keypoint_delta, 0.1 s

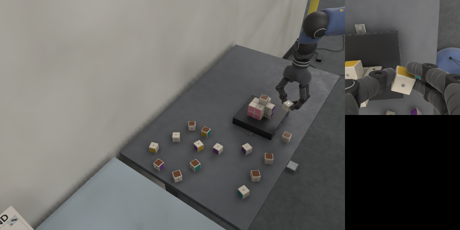R 432 882 947, -6 99 -9, 70 -3 -72, 19, tips 0 -22 176, 15 15 176, -15 25 178. Base. Camera 1013, -6 70 72, 100 8 0

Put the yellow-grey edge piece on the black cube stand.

R495520557511499485494500513t500508497i500500500m500488496 B500500500
